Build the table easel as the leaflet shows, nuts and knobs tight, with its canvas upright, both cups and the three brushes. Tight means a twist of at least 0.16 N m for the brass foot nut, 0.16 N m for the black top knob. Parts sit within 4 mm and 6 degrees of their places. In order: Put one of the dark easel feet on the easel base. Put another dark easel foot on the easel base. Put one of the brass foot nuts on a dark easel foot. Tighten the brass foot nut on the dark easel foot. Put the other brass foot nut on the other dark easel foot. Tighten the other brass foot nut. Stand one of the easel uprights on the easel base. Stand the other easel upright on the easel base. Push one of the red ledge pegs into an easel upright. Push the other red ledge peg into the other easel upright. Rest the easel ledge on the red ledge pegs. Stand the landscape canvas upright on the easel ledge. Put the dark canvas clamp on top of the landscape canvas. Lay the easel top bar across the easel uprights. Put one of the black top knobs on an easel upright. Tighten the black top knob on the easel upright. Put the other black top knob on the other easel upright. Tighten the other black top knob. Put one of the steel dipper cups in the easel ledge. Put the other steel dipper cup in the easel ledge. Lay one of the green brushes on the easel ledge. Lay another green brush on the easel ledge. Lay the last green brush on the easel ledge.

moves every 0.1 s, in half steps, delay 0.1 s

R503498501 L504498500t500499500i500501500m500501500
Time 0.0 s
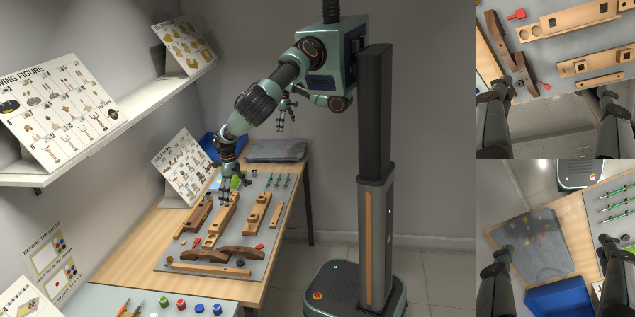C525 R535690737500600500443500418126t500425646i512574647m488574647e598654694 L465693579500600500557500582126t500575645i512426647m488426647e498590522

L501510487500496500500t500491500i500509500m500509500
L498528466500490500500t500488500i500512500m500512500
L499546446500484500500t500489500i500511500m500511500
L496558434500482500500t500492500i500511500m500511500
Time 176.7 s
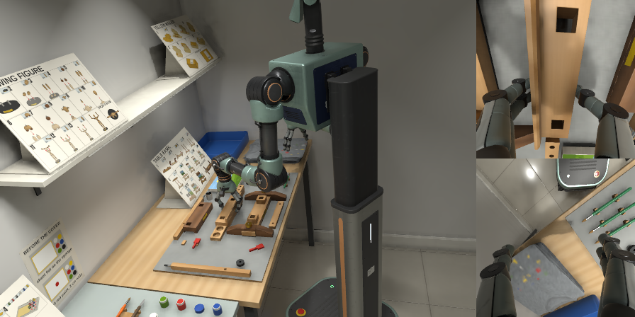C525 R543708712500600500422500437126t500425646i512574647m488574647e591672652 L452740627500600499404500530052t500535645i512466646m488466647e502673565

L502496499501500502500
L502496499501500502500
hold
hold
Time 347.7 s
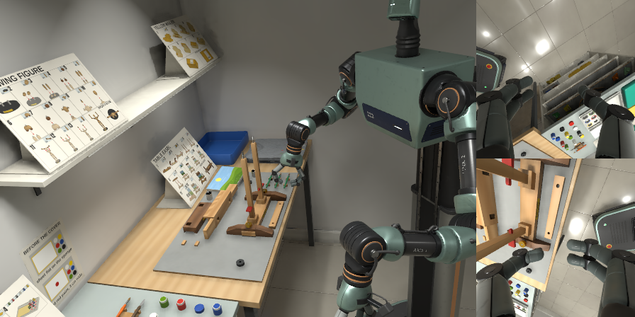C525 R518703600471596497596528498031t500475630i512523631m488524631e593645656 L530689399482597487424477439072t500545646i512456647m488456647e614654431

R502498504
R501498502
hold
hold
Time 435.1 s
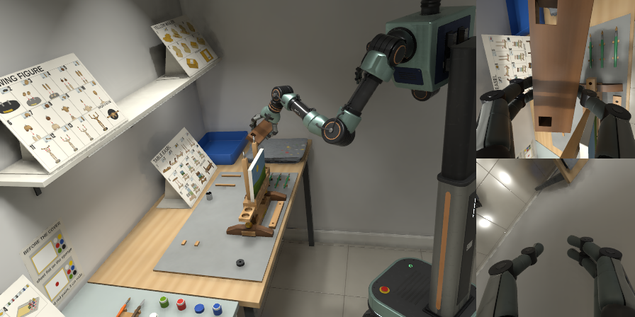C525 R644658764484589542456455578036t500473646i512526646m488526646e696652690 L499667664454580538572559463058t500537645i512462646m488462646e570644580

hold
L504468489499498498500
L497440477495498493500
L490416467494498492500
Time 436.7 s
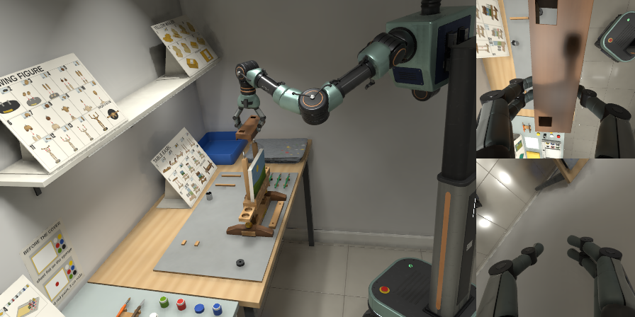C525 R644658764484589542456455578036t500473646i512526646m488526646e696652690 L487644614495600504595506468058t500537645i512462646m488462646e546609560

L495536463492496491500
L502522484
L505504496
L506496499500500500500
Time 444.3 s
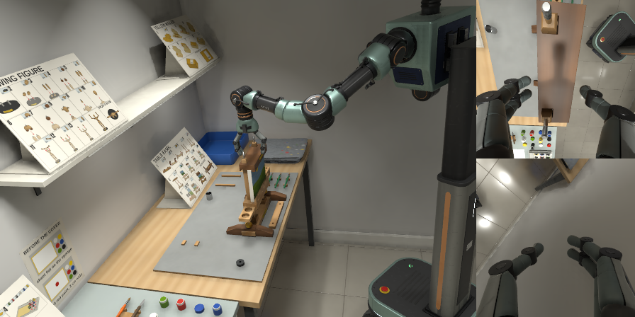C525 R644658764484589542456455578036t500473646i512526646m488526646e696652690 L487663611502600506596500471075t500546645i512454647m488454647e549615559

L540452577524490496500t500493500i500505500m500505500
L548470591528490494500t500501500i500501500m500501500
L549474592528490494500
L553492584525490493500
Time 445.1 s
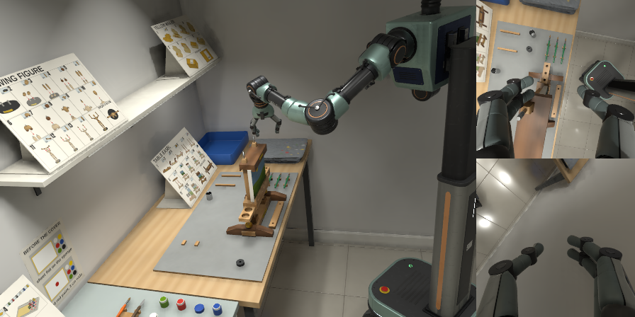C525 R644658764484589542456455578036t500473646i512526646m488526646e696652690 L509662641507594533599499483067t500543645i512458647m488459647e553622560

L565588509499500492500
L559588501497500493500
L552590489493502494500
L539590468488506498500
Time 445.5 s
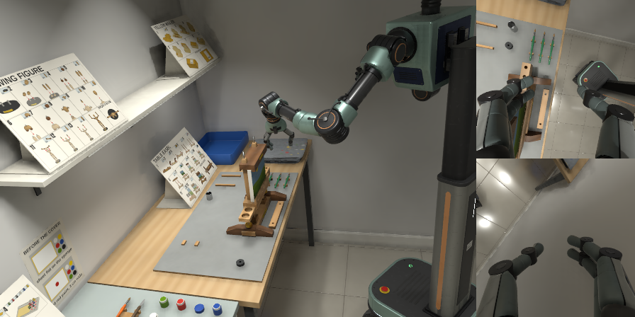C525 R644658764484589542456455578036t500473646i512526646m488526646e696652690 L521681642513594531598493483067t500543645i512458647m488459647e562632560

L522586451485508500500
L512586438482508503500
L505582435483506505500
L500580435483506507500
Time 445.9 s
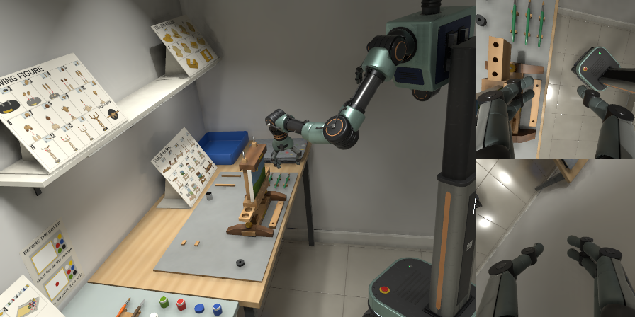C525 R644658764484589542456455578036t500473646i512526646m488526646e696652690 L524698632513597521597492479067t500543645i512458647m488459647e567636559

L497580432484508509500
L493578433485508511500
L490576432486506513500
L489578433486506513500
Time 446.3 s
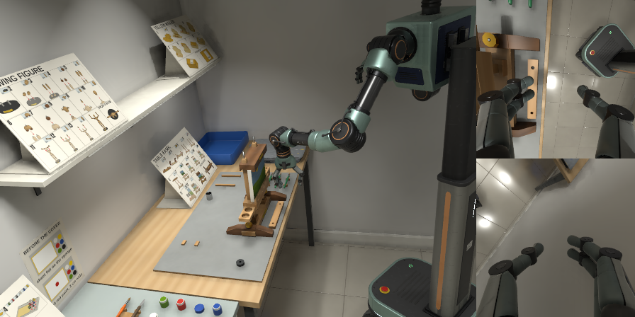C525 R644658764484589542456455578036t500473646i512526646m488526646e696652690 L522717615506599508596496474067t500543645i512458647m488459647e573640556

L488578436486508513500
L480566454489506509500
L472548480
L475526498
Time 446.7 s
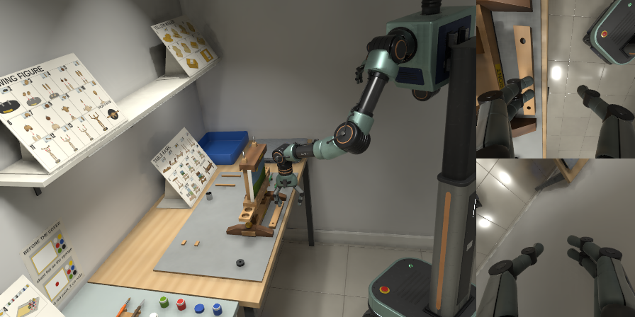C525 R644658764484589542456455578036t500473646i512526646m488526646e696652690 L518731606501600500595499470067t500543645i512458647m488459647e576642558

L489508500499500503500
hold
hold
hold
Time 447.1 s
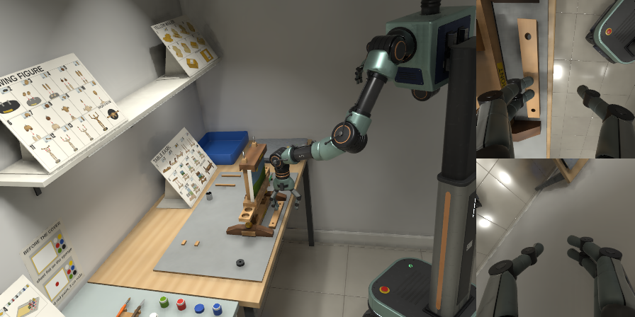C525 R644658764484589542456455578036t500473646i512526646m488526646e696652690 L515733606500600500595500470067t500543645i512458647m488459647e575644562

hold
hold
hold
L503498501
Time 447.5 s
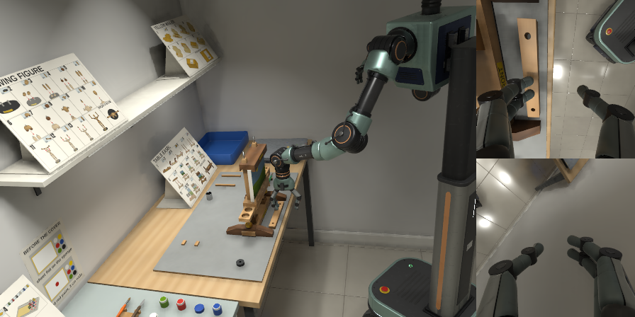C525 R644658764484589542456455578036t500473646i512526646m488526646e696652690 L515733606500600500596500470067t500543645i512458647m488459647e575644562

hold
L503498501
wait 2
L500500500
L486506504
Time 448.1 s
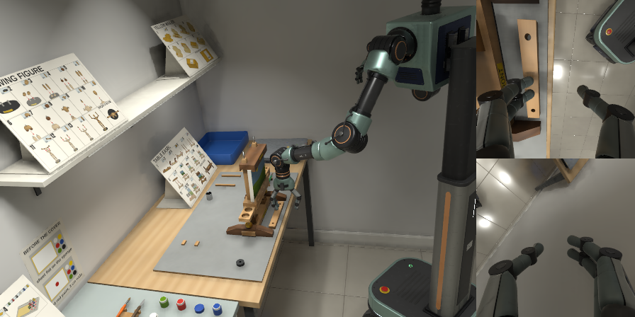C525 R644658764484589542456455578036t500473646i512526646m488526646e696652690 L515733606500600500596500470067t500543645i512458647m488459647e575644563

L473514507
L465518509
L466522508
L481524506
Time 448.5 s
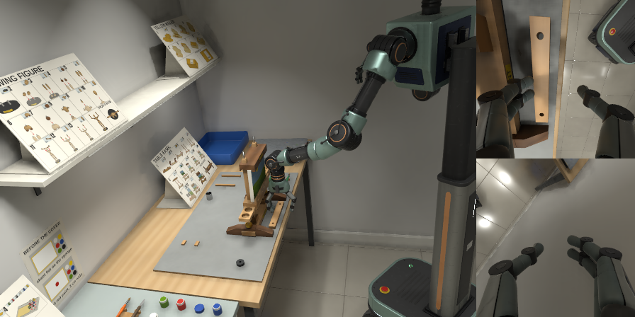C525 R644658764484589542456455578036t500473646i512526646m488526646e696652690 L509737607500600500596500470067t500543645i512458647m488459647e572644570

L494524502501500502500
L502514499
L504504498
hold
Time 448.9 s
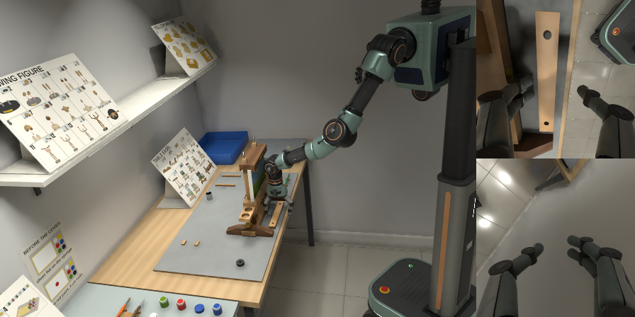C525 R644658764484589542456455578036t500473646i512526646m488526646e696652690 L507741608500600500595500470067t500543645i512458647m488459647e570644577

hold
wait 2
L501496497
L501496497
hold
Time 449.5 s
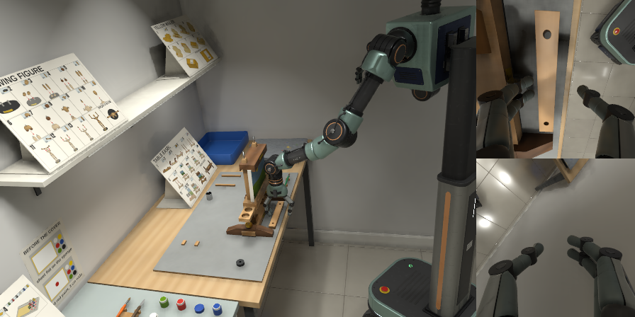C525 R644658764484589542456455578036t500473646i512526646m488526646e696652690 L507741608500600500595500470067t500543645i512458647m488459647e570644577

hold
L502500499
L502502499
L503506501
L503506501
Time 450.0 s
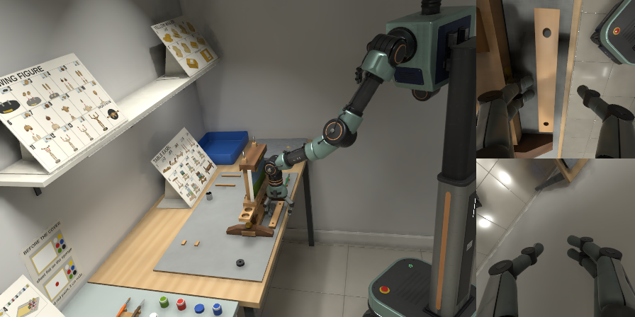C525 R644658764484589542456455578036t500473646i512526646m488526646e696652690 L507742608500600500596500470067t500543645i512458647m488459647e570644577

L504496498m500499500
L504496498
hold
hold
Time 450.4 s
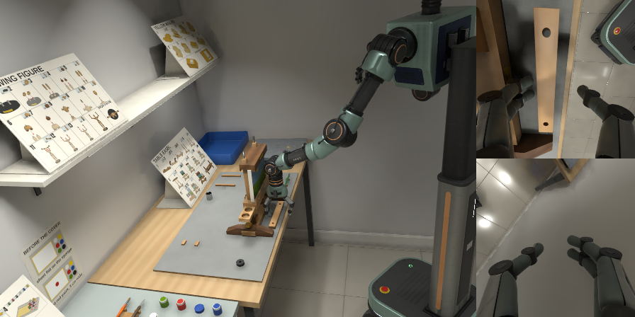C525 R644658764484589542456455578036t500473646i512526646m488526646e696652690 L507742608500600500596501470067t500543645i512458647m488458647e570644577

hold
hold
L504496500
Lt500496500i500504500m500504500
Lt500488500i500512500m500512500
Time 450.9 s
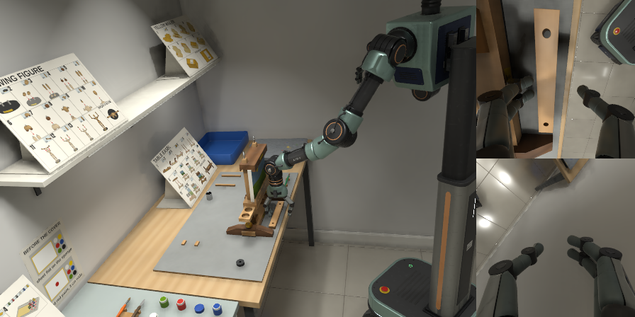C525 R644658764484589542456455578036t500473646i512526646m488526646e696652690 L507742608500600500596500470067t500542645i512458647m488459647e570644577

L503498501t500488500m500512500
Lt500488500i500512500m500512500
Lt500488500i500512500m500498500
Lt500488500i500513500
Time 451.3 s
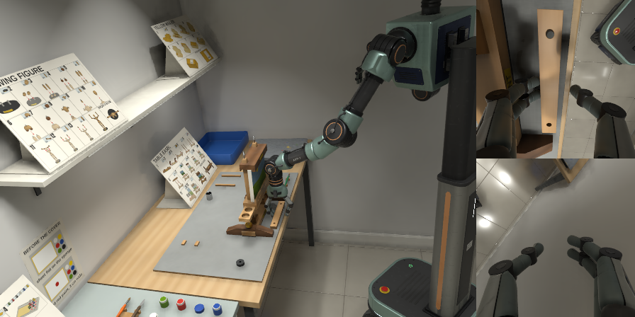C525 R644658764484589542456455578036t500473646i512526646m488526646e696652690 L507742608500600500595500470040t500528645i512471647m488470647e570644577

Lt500495500i500506500m500501500
Lt500497499i500503499m500510499
Lt500489495i500510496m500520496
Lt500480491i500517493m500523494
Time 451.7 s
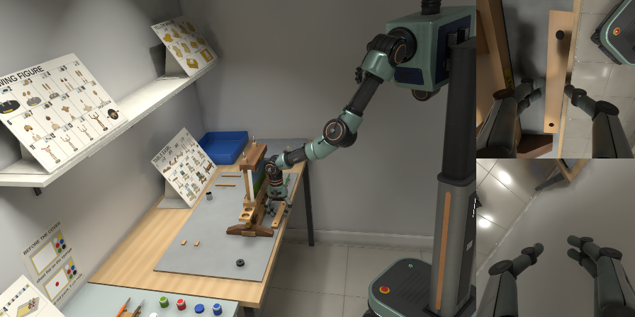C525 R644658764484589542456455578036t500473646i512526646m488526646e696652690 L507742608500600500596500470029t500521645i512478647m488473646e570644577

Lt500480492i500517494m500518495
Li500517494
Lt500481492
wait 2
L519480494499502498500
L538460486
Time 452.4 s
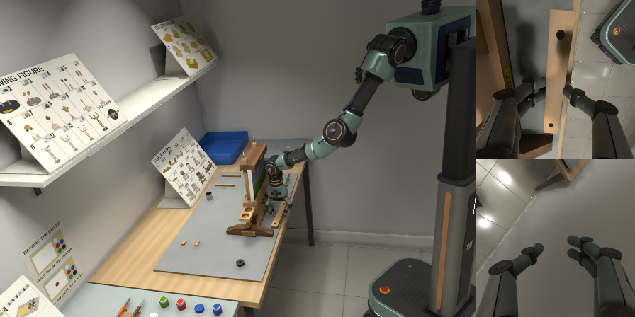C525 R644658764484589542456455578036t500473646i512526646m488526646e696652690 L508742608500600500595500470022t500519644i512480646m488479645e571645575

L553444477498500501500
L554434473499500503500
L520434456499502507500
L478436440497504512500
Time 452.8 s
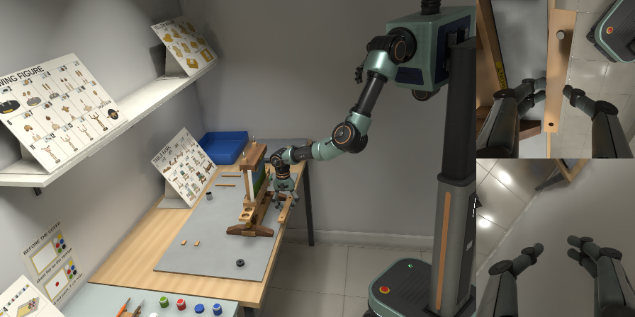C525 R644658764484589542456455578036t500473646i512526646m488526646e696652690 L517730603498600499595501469022t500519644i512480646m488479646e576641555

L448442431496504515500
L439448428494504516500
L439448428492504517500
L441444429489504516500
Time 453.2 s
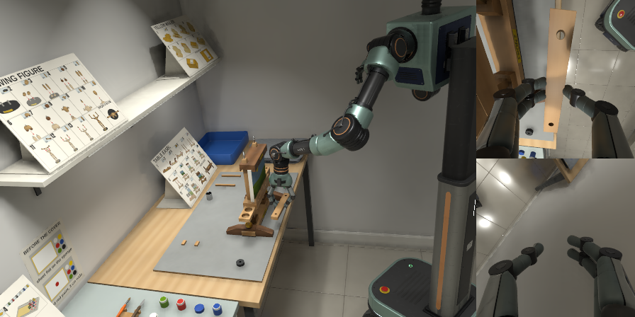C525 R644658764484589542456455578036t500473646i512526646m488526646e696652690 L506719588487599495594511466022t500519644i512480646m488479646e569626543

L443442429485506515500
L445442432481504517500
L445438432477504517500
L446436434471504515500
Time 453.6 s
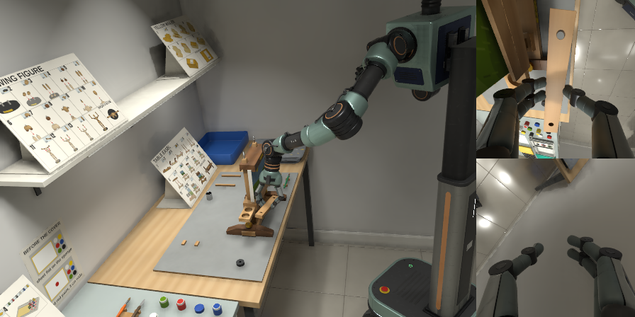C525 R644658764484589542456455578036t500473646i512526646m488526646e696652690 L495708575477596486591517462022t500519644i512480646m488479646e563615539

L444434435470502515500
L444434437470502515500
L443430444473500514500i500516495m500516495
L442424457479498511500
